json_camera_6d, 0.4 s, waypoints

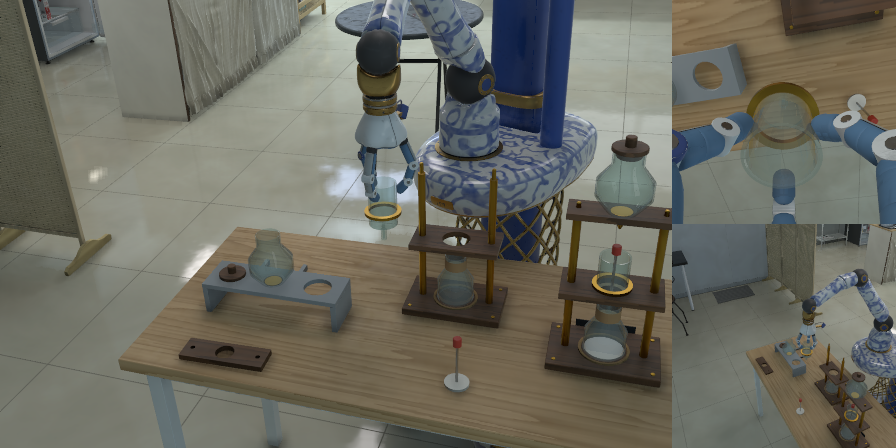R 86 -68 1400, 6 88 48, 52 38 -76, 47, tips 0 -33 146, 26 15 146, -28 16 146. Base. Camera 957, -7 -87 -49
{"arm": {"position": [0.086, -0.068, 1.400], "rotation": [0.852, -0.294, 0.433, 0.520, 0.381, -0.765], "gripper": 0.047, "thumb": [0.000, -0.033, 0.146], "index": [0.026, 0.015, 0.146], "middle": [-0.028, 0.016, 0.146]}, "base": [0.000, 0.000, 0.000]}

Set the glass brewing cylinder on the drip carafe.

{"arm": {"position": [0.161, -0.126, 1.369], "rotation": [0.797, -0.335, 0.502, 0.600, 0.347, -0.721], "gripper": 0.033, "thumb": [0.000, -0.016, 0.141], "index": [0.006, 0.004, 0.137], "middle": [-0.008, 0.003, 0.138]}, "base": [0.000, 0.000, 0.000]}
